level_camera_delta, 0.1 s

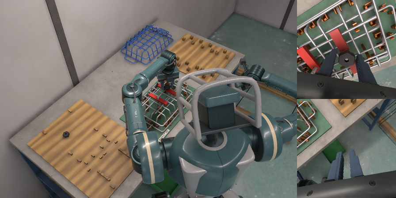R 402 1106 1006, -22 87 45, 90 0 43, 14. L 68 1165 1064, 0 100 0, 98 0 21, 41. Base. Camera 1290, -2 77 64, 100 3 0

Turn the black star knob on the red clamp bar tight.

R500500500 L500500500500445500500 B500500500
